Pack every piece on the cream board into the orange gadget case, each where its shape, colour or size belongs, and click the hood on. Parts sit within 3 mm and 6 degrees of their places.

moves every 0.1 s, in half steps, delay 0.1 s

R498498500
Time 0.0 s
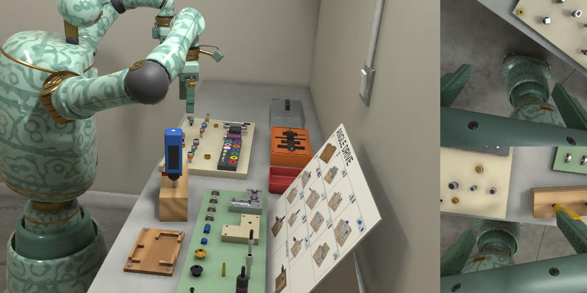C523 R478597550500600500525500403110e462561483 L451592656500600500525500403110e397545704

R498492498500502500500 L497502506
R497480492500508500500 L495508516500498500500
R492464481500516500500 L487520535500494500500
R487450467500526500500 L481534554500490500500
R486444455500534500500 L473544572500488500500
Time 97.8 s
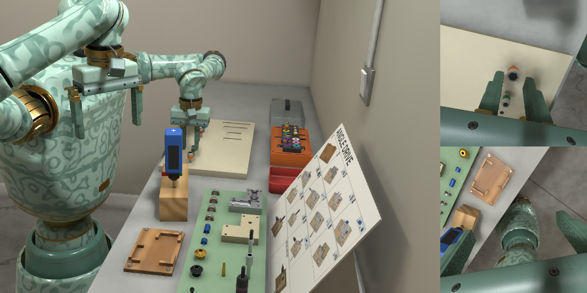C523 R448579453500600500425500434110e394556419 L480638565500600500401500511027e494587635

L500530500
L500524500500500500500
L500516500
L500510500
hold
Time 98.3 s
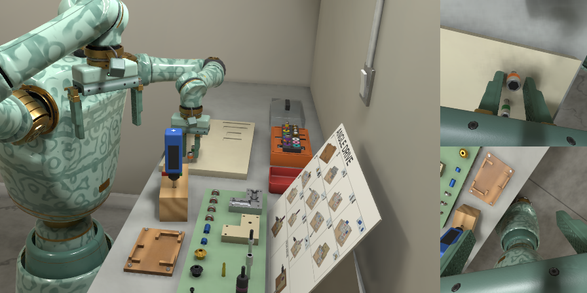C523 R448579453500600500425500434110e394556419 L480643565499600500401499511027e494592635

hold
L498498500500500500472
hold
hold
hold
hold
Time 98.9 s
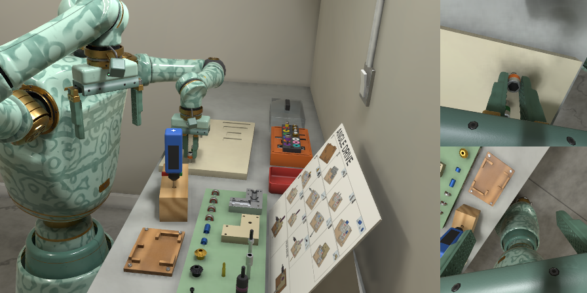C523 R448579453500600500425500434110e394556419 L480643565499600500401499511016e494592635

hold
L500490502
L498480500
L498470500
L500460500
L510440505
L521426510
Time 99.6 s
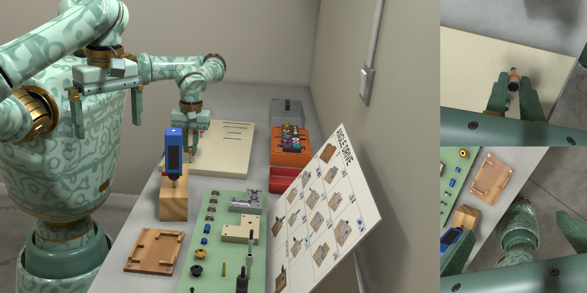C523 R448579453500600500425500434110e394556419 L481636565499600500401499511016e494585636

L548436520
L574458529
L595478535
L605486538e490514525
L607488540500498498500e492518517
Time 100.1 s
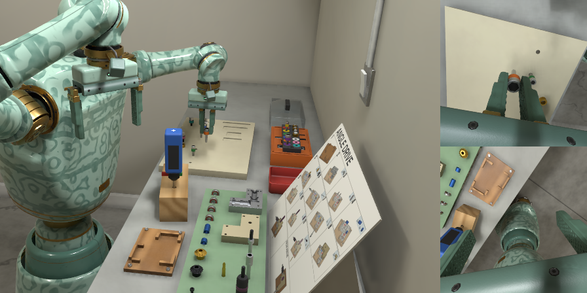C523 R448579453500600500425500434110e394556419 L498624571499600500401499511016e490581643

L607490542
L609490542
L609492540
L609490540
L609490540
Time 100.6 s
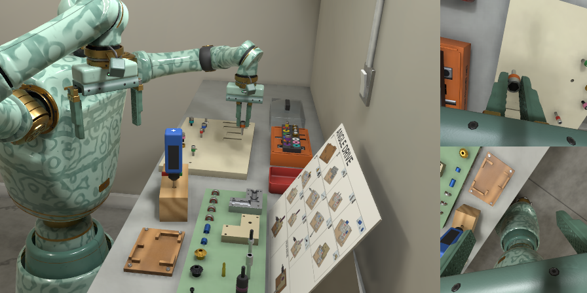C523 R448579453500600500425500434110e394556419 L526622582498600500401498510016e491583642

L609490540
L607492538500498496500
L597496535
L580506529
L552528521
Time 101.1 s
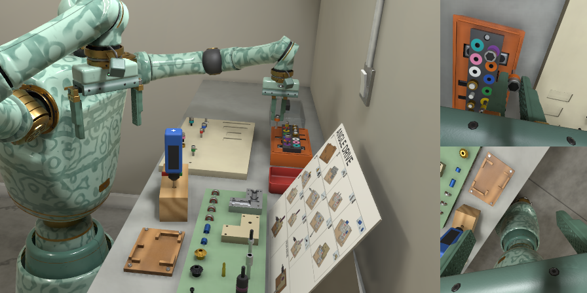C523 R448579453500600500425500434110e394556419 L552620593499600500400499509016e496584631

L529548511
L514548505
L504536500
L500520500
L498508500
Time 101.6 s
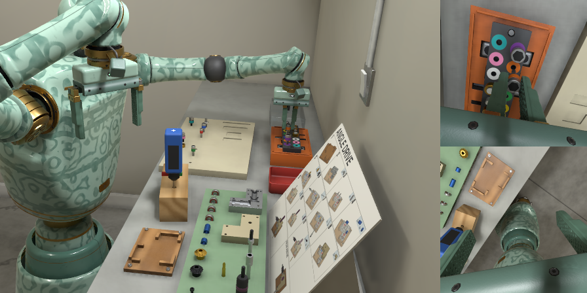C523 R448579453500600500425500434110e394556419 L558630595500600501400500509016e496589629

hold
L498500500
hold
hold
L500502500
L502506500
